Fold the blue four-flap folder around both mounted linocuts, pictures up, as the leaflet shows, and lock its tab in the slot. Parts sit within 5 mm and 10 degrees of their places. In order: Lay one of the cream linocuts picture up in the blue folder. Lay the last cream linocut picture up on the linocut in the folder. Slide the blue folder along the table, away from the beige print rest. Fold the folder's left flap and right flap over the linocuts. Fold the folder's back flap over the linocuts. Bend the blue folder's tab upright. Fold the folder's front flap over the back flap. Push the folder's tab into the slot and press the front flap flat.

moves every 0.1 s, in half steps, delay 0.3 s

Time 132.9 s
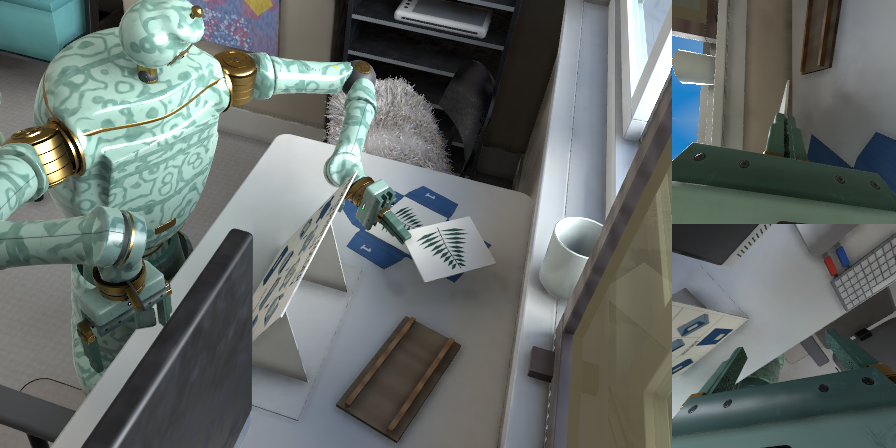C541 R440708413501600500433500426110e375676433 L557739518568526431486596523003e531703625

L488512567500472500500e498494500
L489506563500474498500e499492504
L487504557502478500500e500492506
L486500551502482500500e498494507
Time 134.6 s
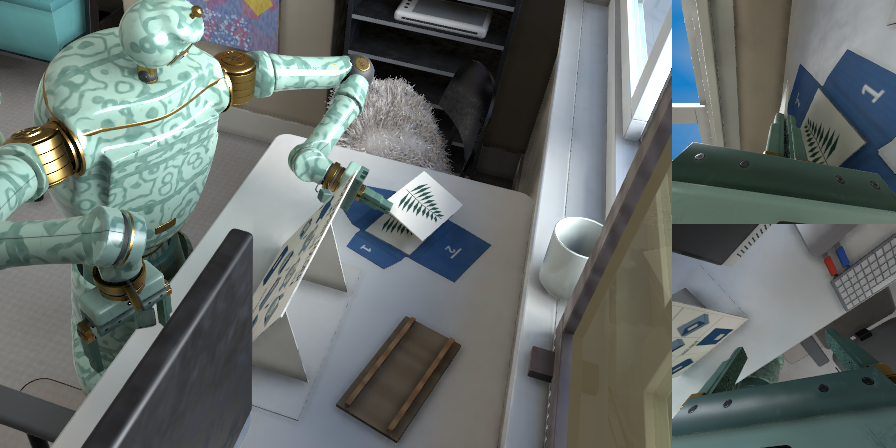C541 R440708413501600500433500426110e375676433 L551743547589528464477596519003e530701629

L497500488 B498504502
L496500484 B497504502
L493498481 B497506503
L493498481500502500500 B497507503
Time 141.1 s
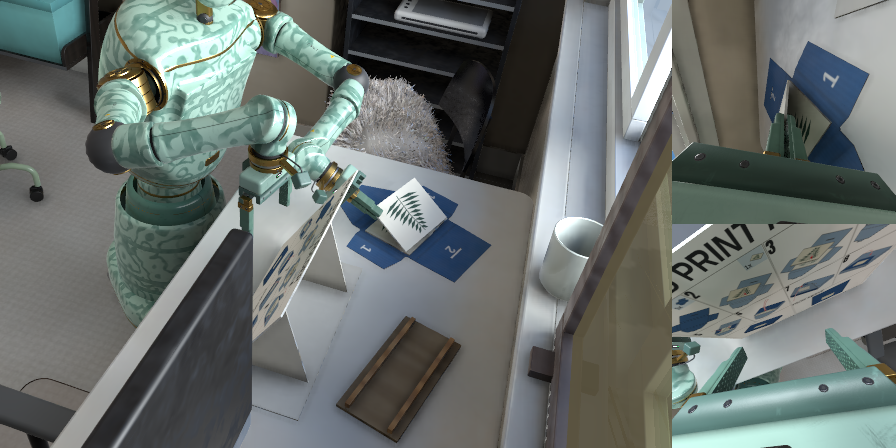C541 R485708490501600500450500414110e417676497 L546751550582547469461587531016e528711634

L494524504515500519500
L494522504515500519500
L494516504513502518500
L492510506511502516500
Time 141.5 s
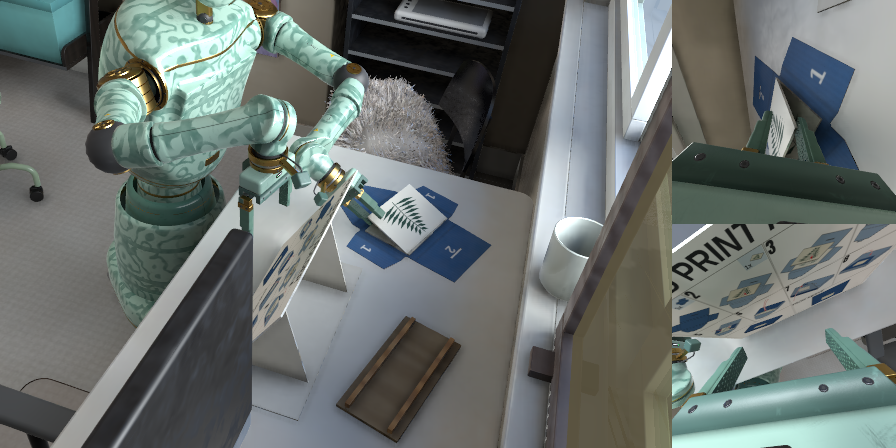C541 R485708490501600500450500414110e417676497 L545755551577559474452579539032e527710633

L486504511508500510500
L483502517506500506500
L479500517
L481494517
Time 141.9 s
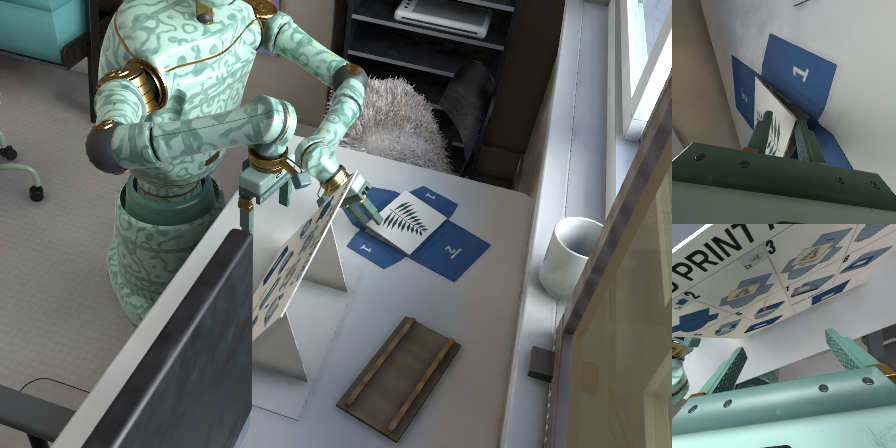C541 R485708490501600500450500414110e417676497 L543759552569570480444569546032e527710632

L486474511
L496450502
L514430489
L525426479
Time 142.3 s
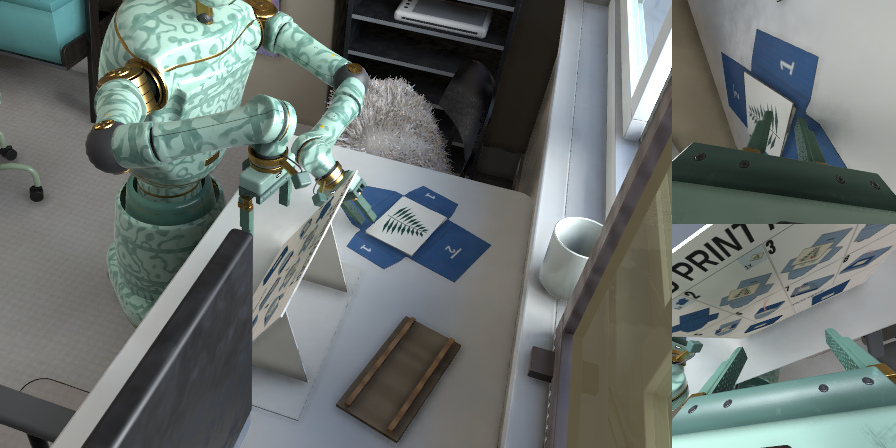C541 R485708490501600500450500414110e417676497 L540758555567571481443567548032e528709634

L519450483
L506482494
L500496500
hold
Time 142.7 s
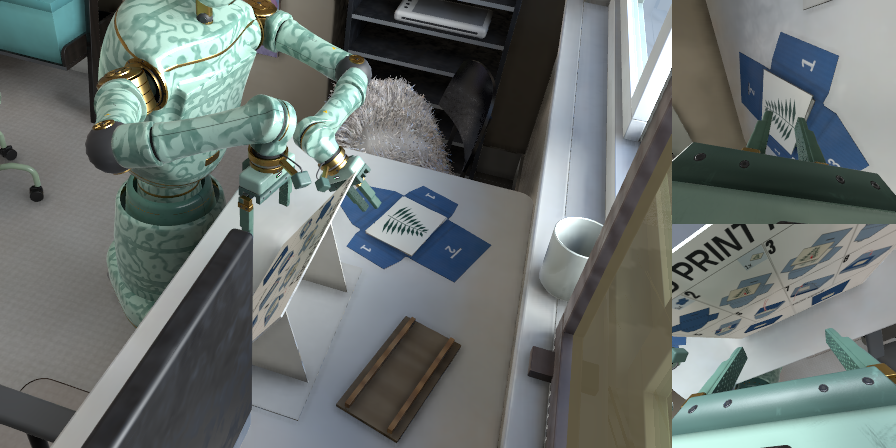C541 R485708490501600500450500414110e417676497 L543745553567571481443567548032e528702632

hold
hold
L500502504498498502500e502494502
L503510514494488510500e506488508
L507524532489472524500e513482516
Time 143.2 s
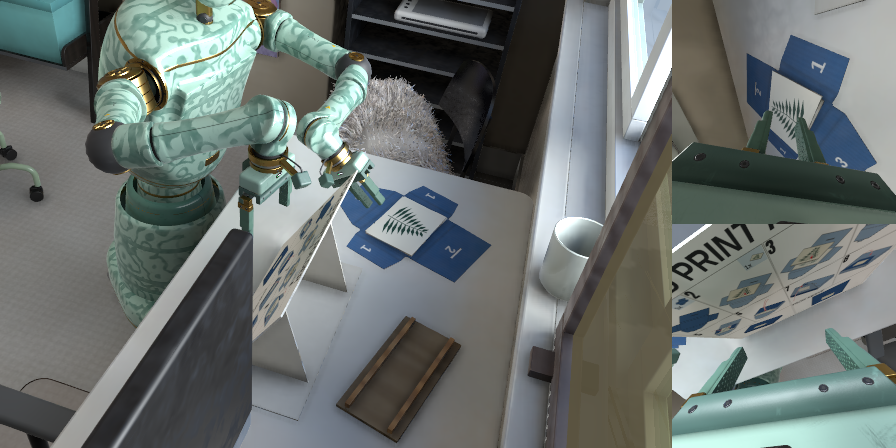C541 R485708490501600500450500414110e417676497 L543744552568571481443567548032e528702632

L510538550484450541500e519476525
L509544568478428553500e523468535
L501538576474408557500e524462541
L495526574474394559500e522458545
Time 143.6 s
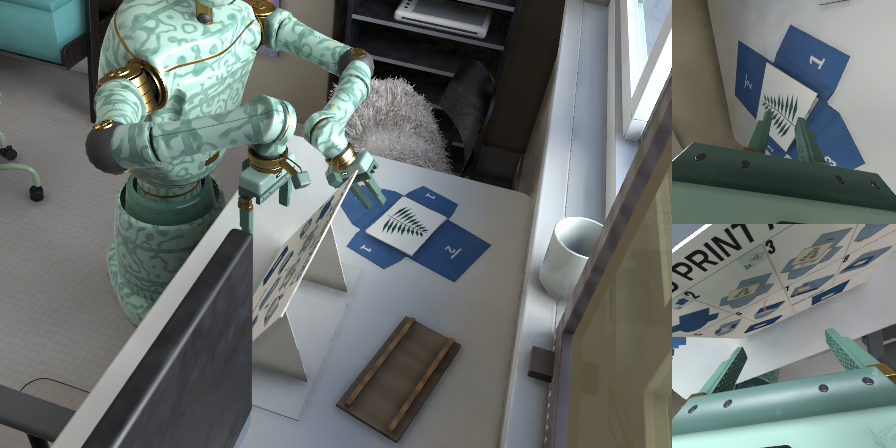C541 R485708490501600500450500414110e417676497 L545749558558581488424558529032e531699635

L489512565478392557500e520460545
L488498549482398553500e518466541
L489490532488416543500e511472534
L493486518493442528500e505478524
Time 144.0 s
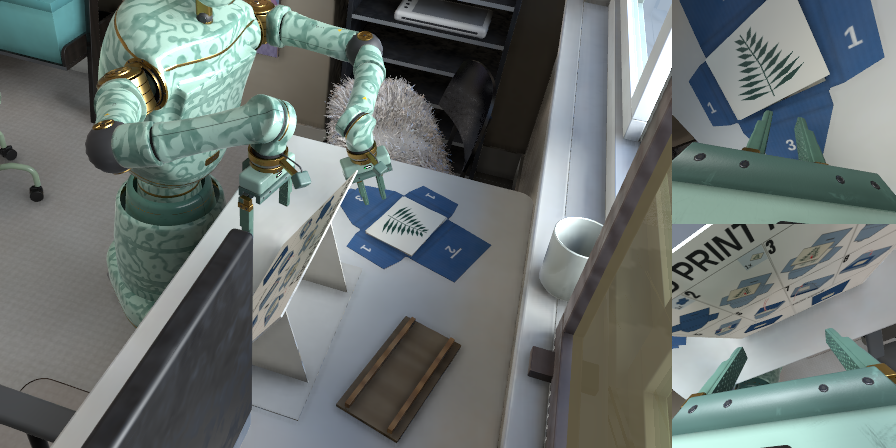C541 R485708490501600500450500414110e417676497 L545756573523597501411521459032e535691645

L494490508497472514500e502490512
hold
L500500502500498500500
hold
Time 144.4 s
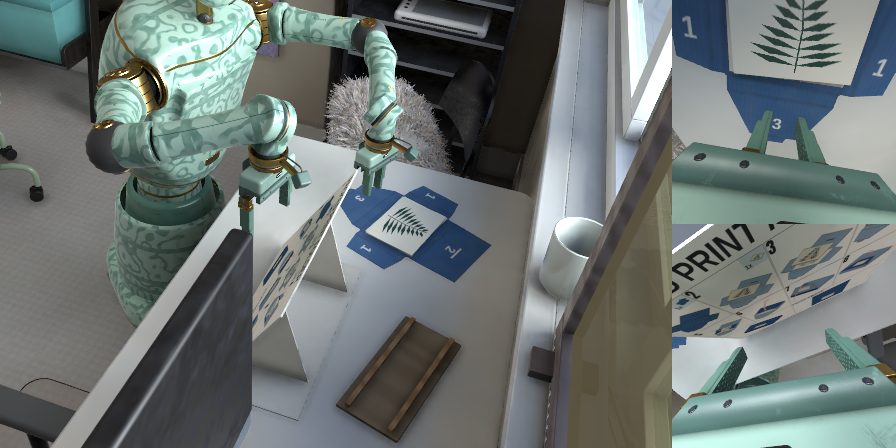C541 R485708490501600500450500414110e417676497 L543754578500600500436500423032e537686650

L500498502500500500534
L502508504
L504522508500498500540
L504534510500496500534
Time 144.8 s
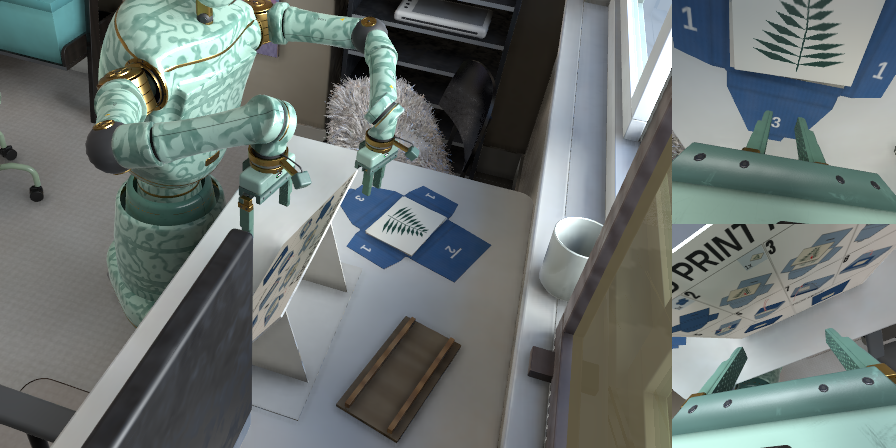C541 R485708490501600500450500414110e417676497 L543754578500600500437500423053e537686650

L500540506500498500500
L500540502
L498538500
L500530500
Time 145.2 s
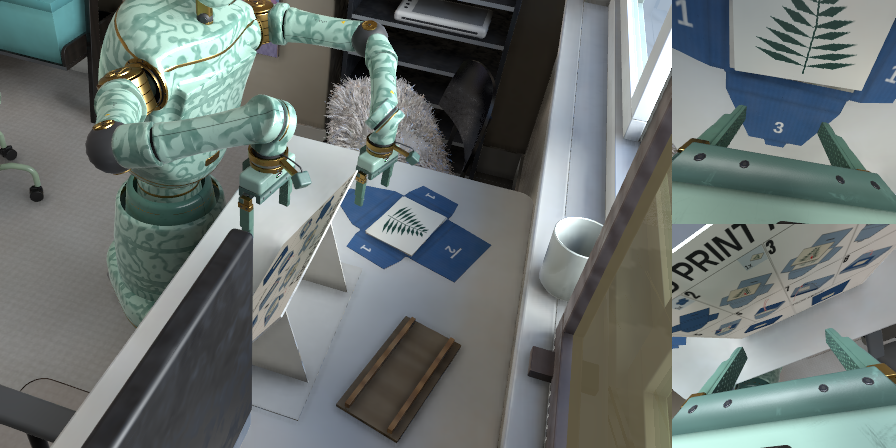C541 R485708490501600500450500414110e417676497 L544761580500600500438500422100e538690651

L500522500
L500514500
hold
hold
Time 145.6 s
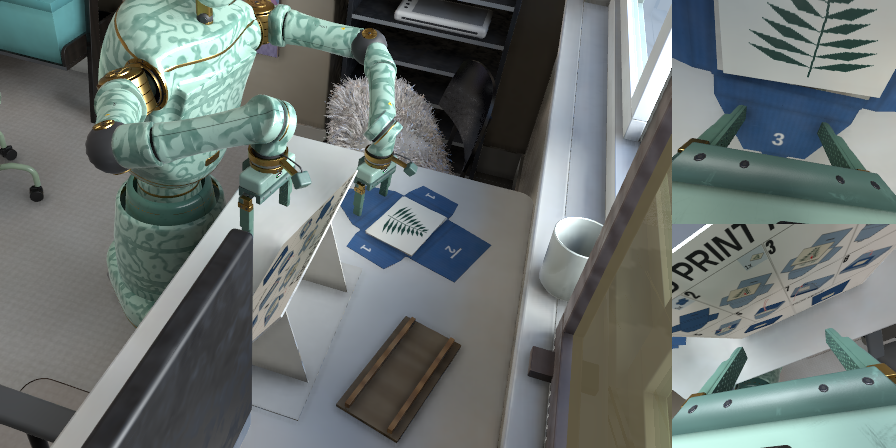C541 R485708490501600500450500414110e417676497 L544767580500600500438500422100e538694650

hold
L496512502
L484510505500494502500
L470506507500488502500
L456506508500484502500
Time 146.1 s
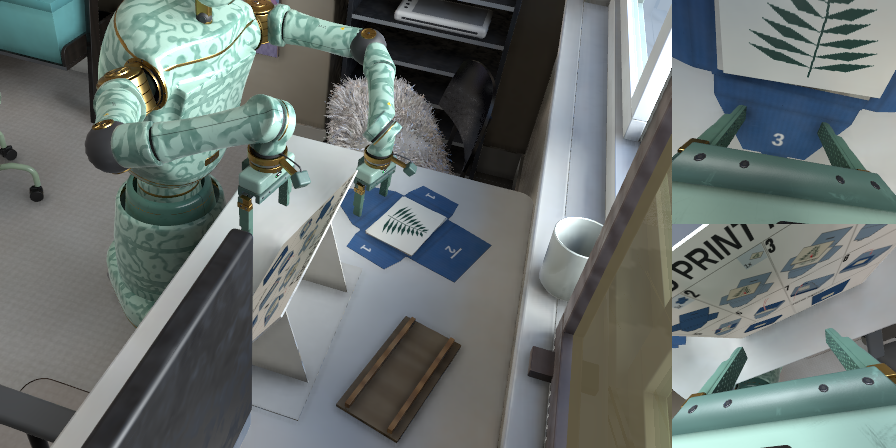C541 R485708491501600500450500414110e417676497 L544767580501600500438501422100e538694650

L448506508500480502500
L444506510500478502500
L440506510500476502500
L440506508500474502500
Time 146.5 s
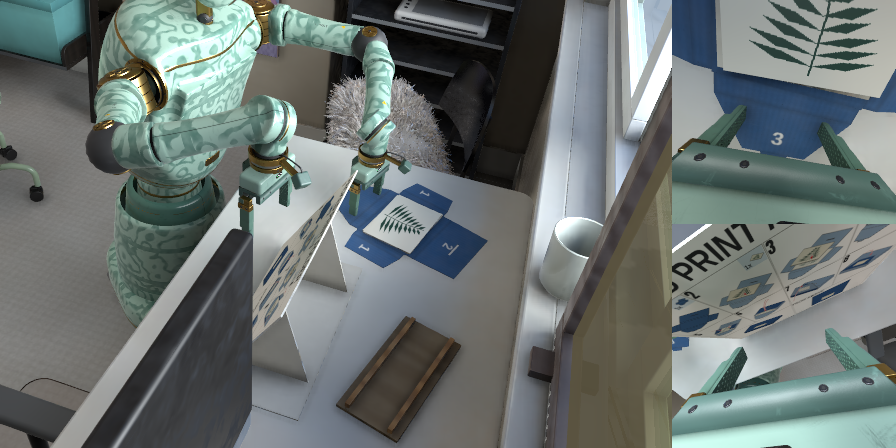C541 R485708490501600500450500414110e417676497 L538767581501600500445501416100e538691651

L434506511500474504500
L436506511500474502500
L436506509500472502500
L434506509500470502500
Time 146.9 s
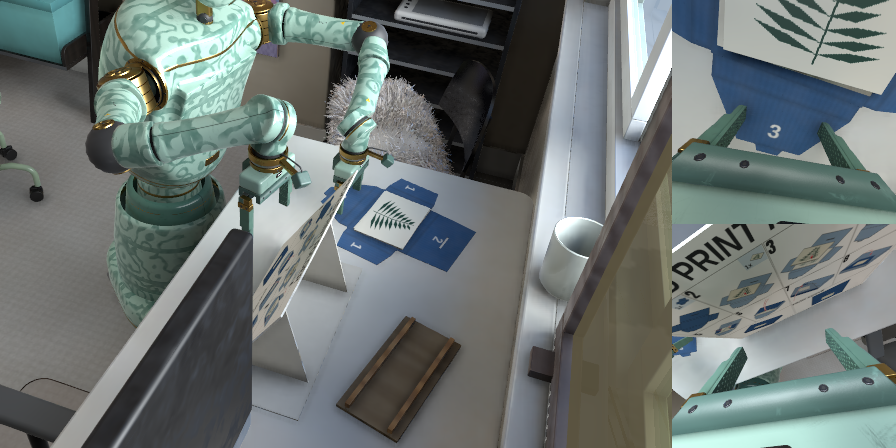C541 R485708490501600500450500414110e417676497 L526767583501600500461500408100e538688651

L438506508500472502500
L440506508500472502500
L444506506500472502500
L448506506500474502500
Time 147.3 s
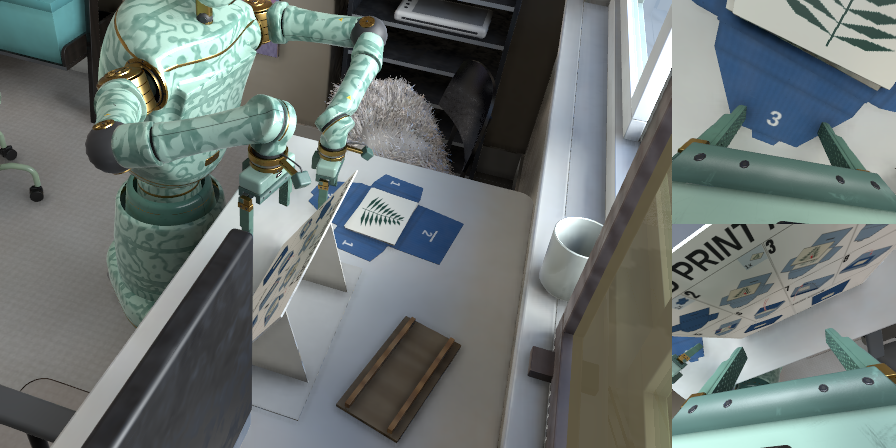C541 R485708490501600500450500414110e417676497 L514767584501600500481500402100e536684648

L450506506500474502500
L454506506500478502500
L458506506500480502500
L464506505500482502500
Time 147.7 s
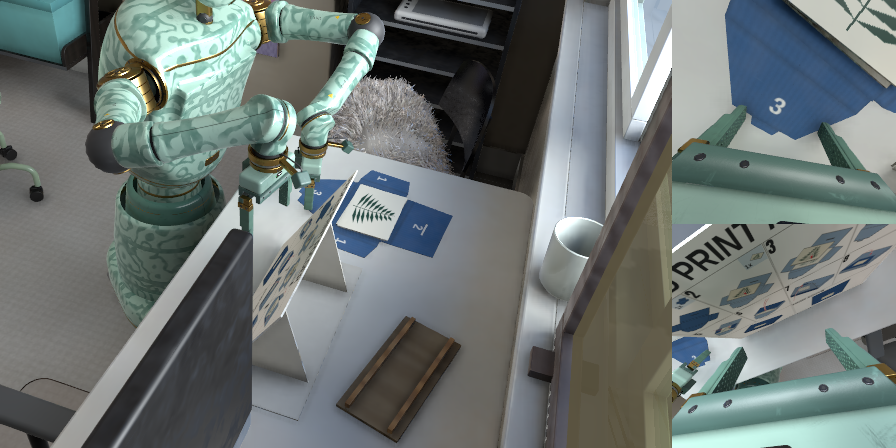C541 R485708490501600500450500414110e417676497 L503767586501600500500500400100e533680644

L470506505502486502500
L482504505502492502500
hold
hold
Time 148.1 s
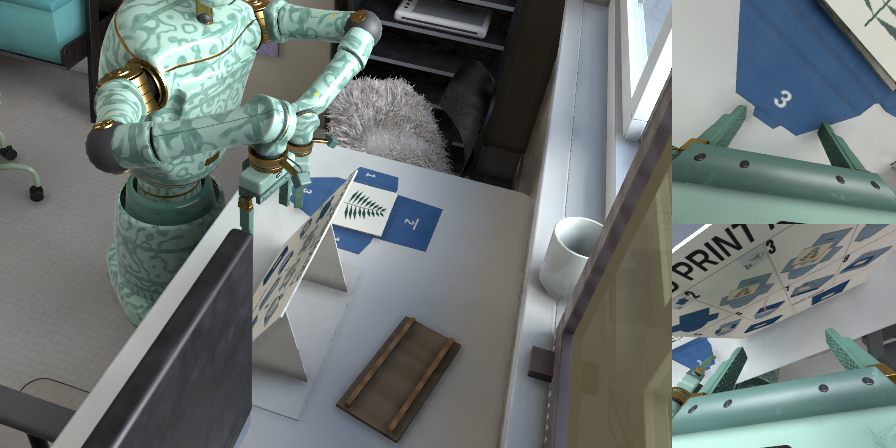C541 R485708490501600500450500414110e417676497 L496767587501600499515499401101e531678640

hold
hold
R500498504500496498500
R504498508502492498500
R507498514506488496500
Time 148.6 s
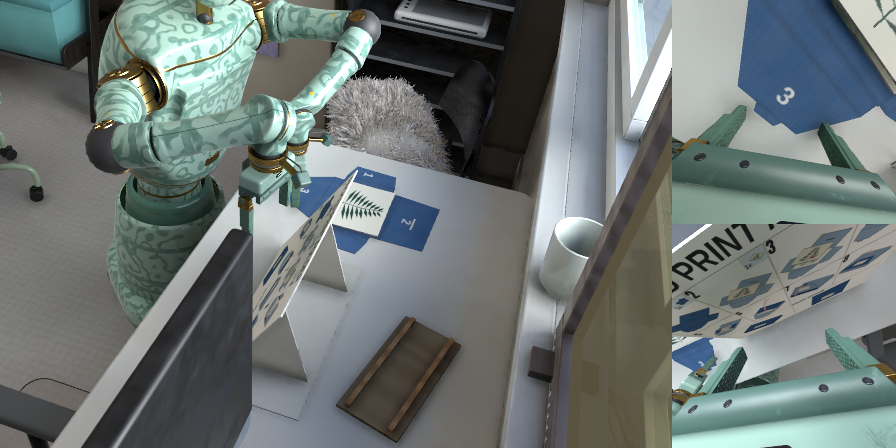C541 R485708490501600500450500414110e417676497 L494767587500600499518499402101e531677640

R511498520508482492500e496494500
R513496526508476490500e494494500
R515494533510472488500e496494500
R520494541513466485500e496496500
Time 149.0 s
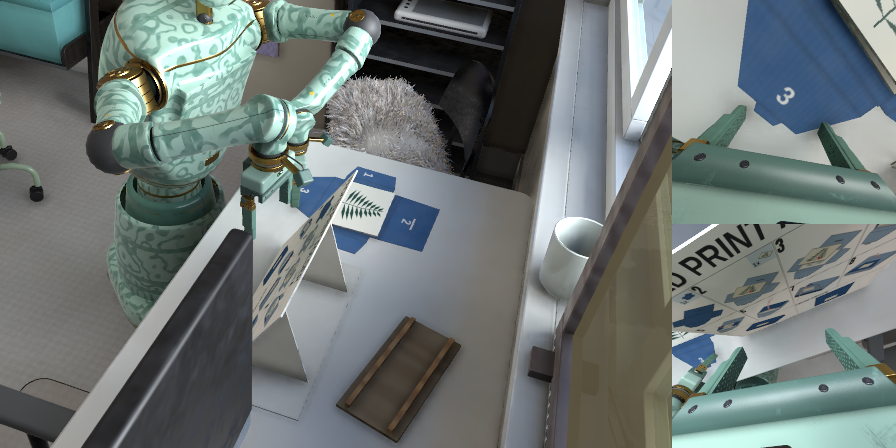C541 R486708492503600502456504410110e417676497 L494767587500600499517499402101e531677640

R522490549515462481500e492500498
R524484557517460475500e490500498
R527482565519460473500e490498498
R525474575523458469500e490492498
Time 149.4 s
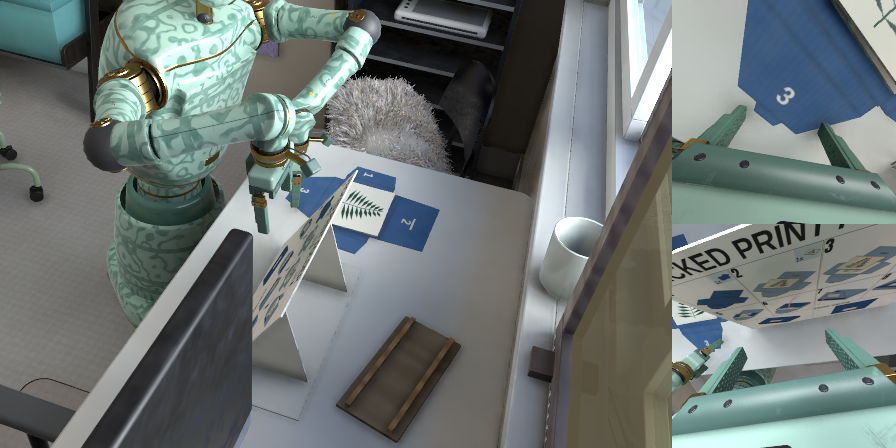C541 R490707500511599512478514403110e416675497 L494767587500600499517499402101e531677640

R525468583527456465500e492496498
R525458587528458461500e488496498
R524448595530460457500e488496498 Le500502498
R522438597534464455500e486496499 Le500504496
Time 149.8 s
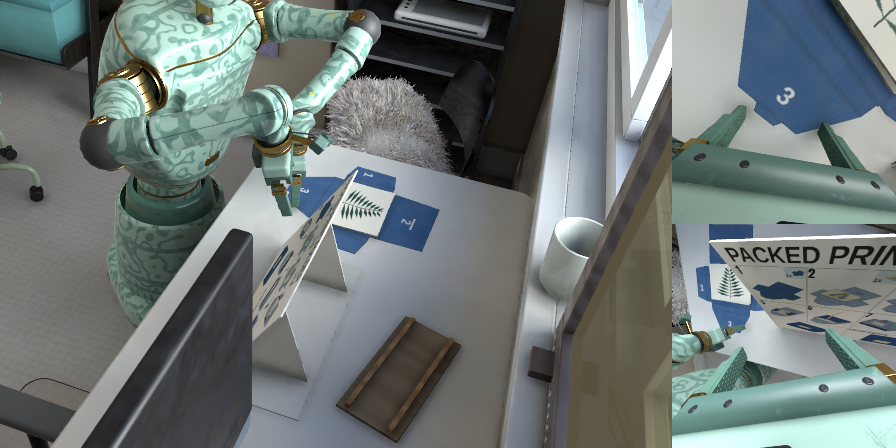C541 R496703514525592531512529405110e414674497 L494767587500600499517499402101e531677640

R520428595538470452500e488498500
R518414591542476450500e486494501
R513404586544482450500e486496501
R511396576544488452500e484500499
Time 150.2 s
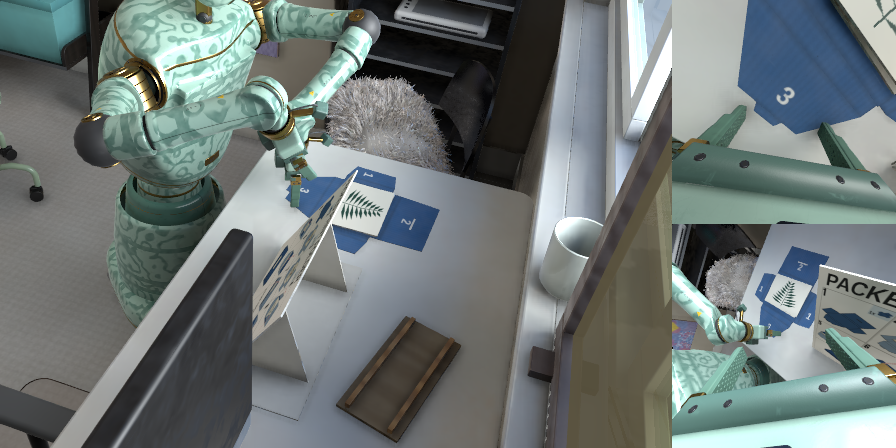C541 R501691534538572558548538421110e412673497 L494767587500600499517499402100e531677640

R512394560546498456500e486502499
R512392544548506460500e482500499
R513396530549512464500e484496501
R516404511545518470500e484496501
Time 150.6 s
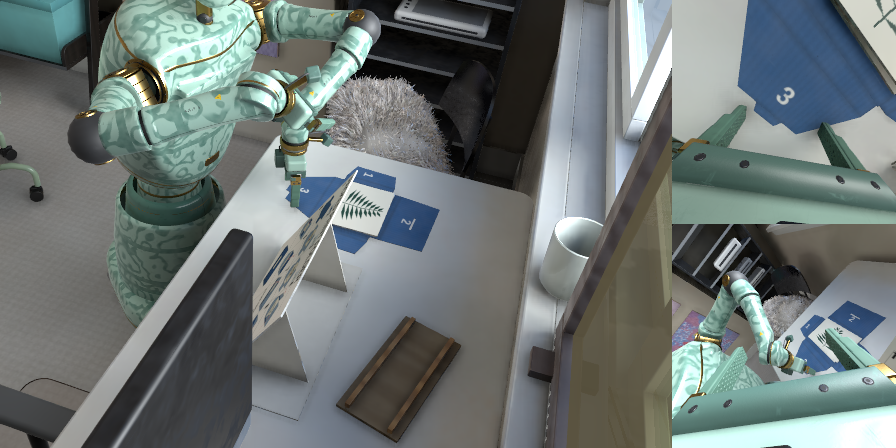C541 R504671551549536580570538440110e409672497 L494767587500600499517499402100e531677640

R522416495543526478500e484502499
R523432481542530488500e488504498
R525450473538534497500e484502499
R529470465534536503500e486498501
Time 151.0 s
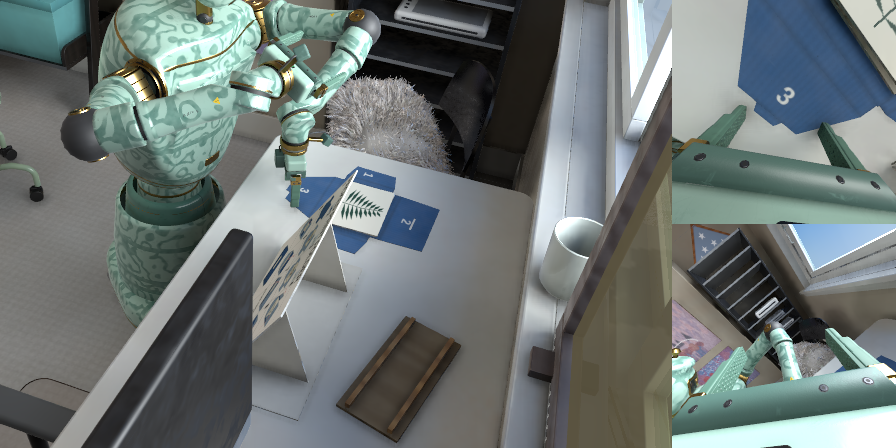C541 R507650556561496579574540445110e406671497 L494767587500600499517499402101e531677640

R528492461528536511500e490500500
R526512461523534519500e490500500
R521528463519532523500
R517544469513530530500e490500500
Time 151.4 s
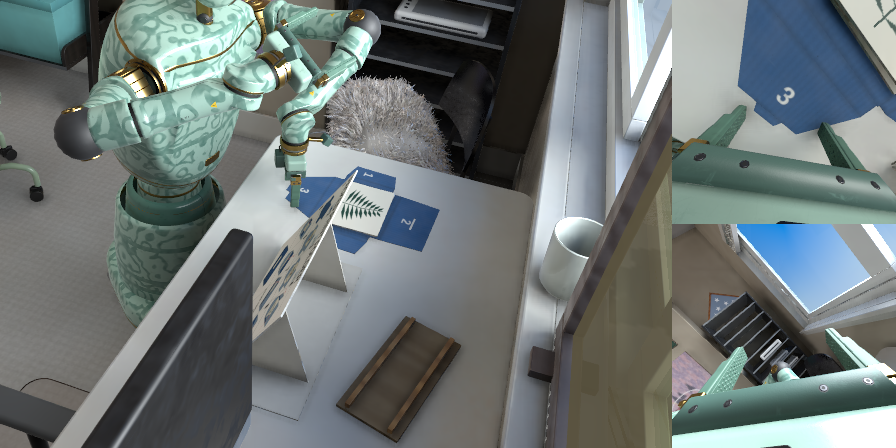C541 R513641550578477559560554441110e404670497 L494767587500600499517499402101e531677640

R511556476509526534500
R503564484505520536500e490494502
R496568488503516536500e490500500
R490570494501512536500e494498502
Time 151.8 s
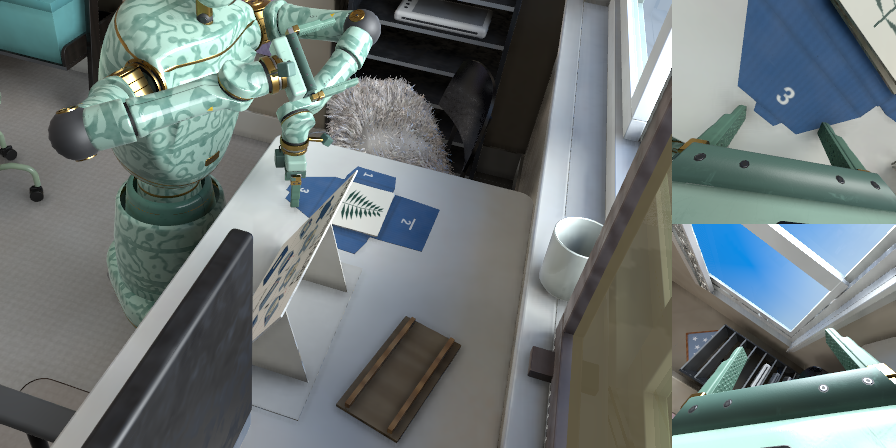C541 R517648543592487537535570438110e401670497 L494767587500600499517499402100e531677640

R486570501499508536500e492494502
R482564505499506534500e496496502
R478558507497502530500
R478552509497500526500
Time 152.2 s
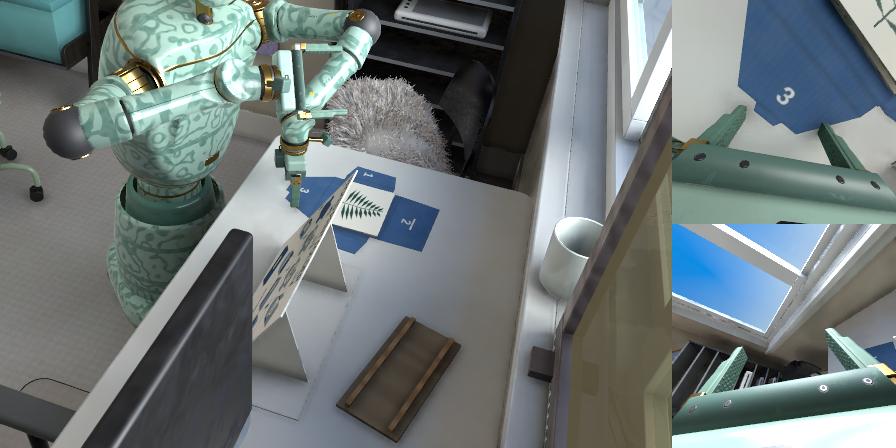C541 R516663540596511527509578437110e399670497 L494767587500600499517499402101e531677640

R478544509497500524500
R480536509499498520500
R484528507499498516500
R488520506498498510500
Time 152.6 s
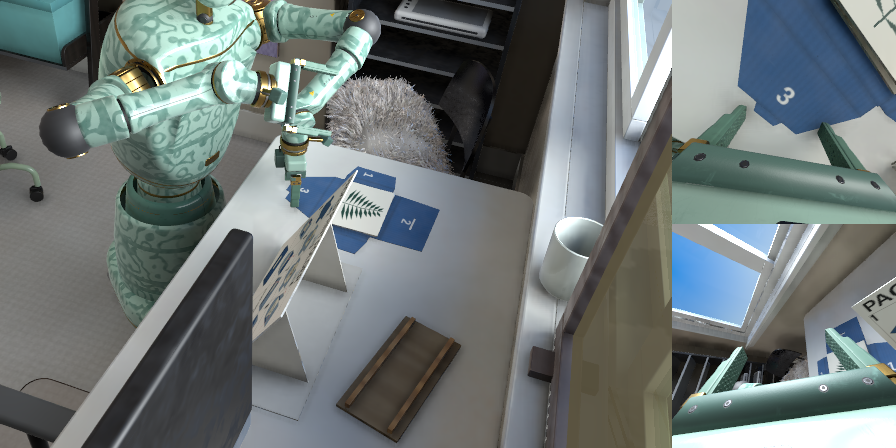C541 R512675542592531525492577436110e398670498 L494767587500600499517499402101e531677640

R492510504498500506500
hold
hold
hold
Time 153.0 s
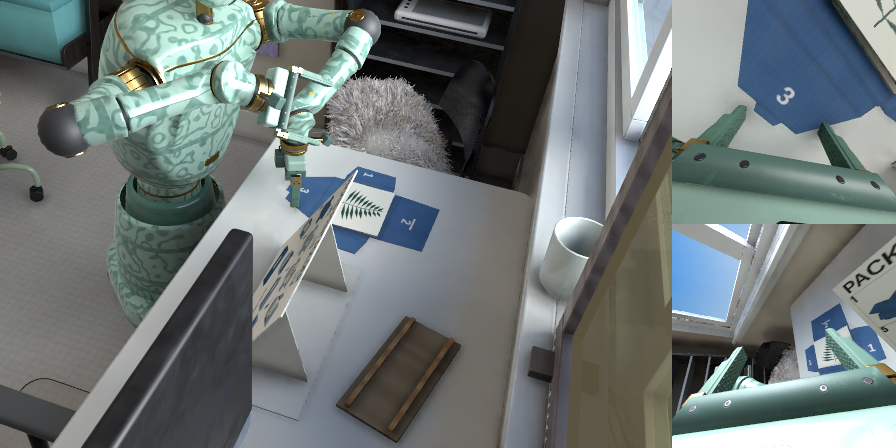C541 R509681543588540526485575435110e397670498 L494767587500600499517499402100e531677640

L516472495502504500492
L536444491502510500490
L567446481502516502500
R498504508498498502474 L593468476502520502500
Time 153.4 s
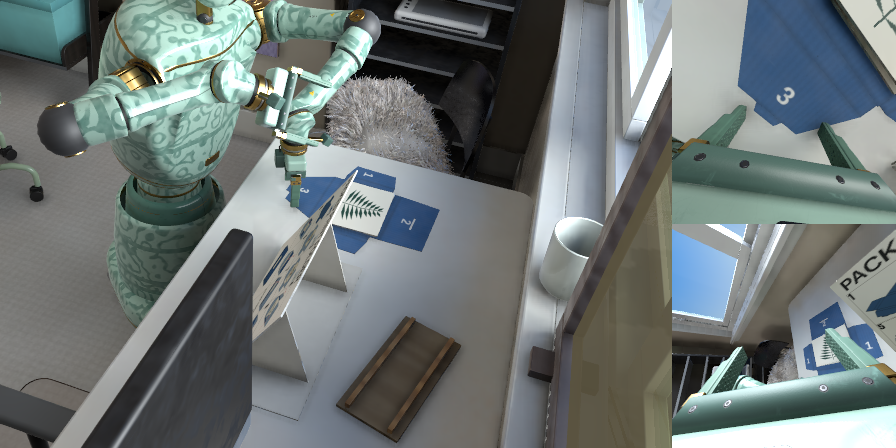C541 R509681543588541525484575435110e397670498 L495765587500600499517499401093e531676641

R497538532491492516500 L609482470500524500500
R494574558481484531463 L613488470500526500500
R491590572475480537500 L615490469500526500500
R491592574475480537479 L617492469498526500500
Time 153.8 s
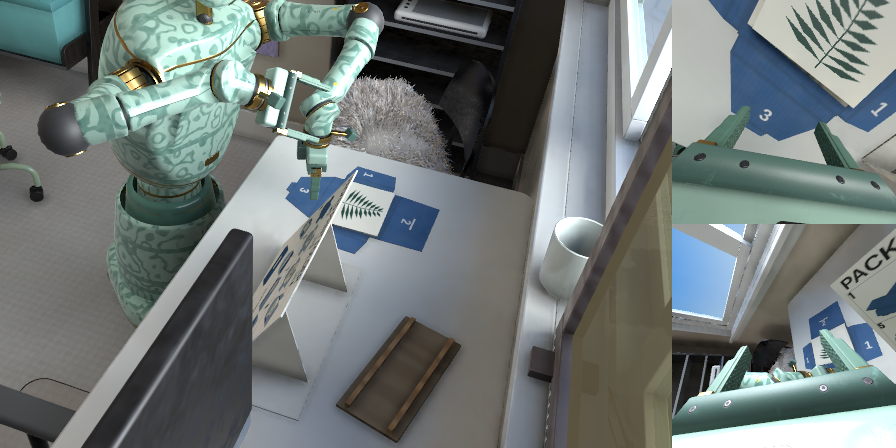C541 R509684546585546526482572433084e399668498 L513757582500600500503500400090e534676647

R491590570475480537500 L613496470498526498500
R489590566476480539485e592458538 L609496470498526498500
R490590562476482539500e596462546 L605498470498524498500
R492590558475482537490e600472552 L601502472498522496500
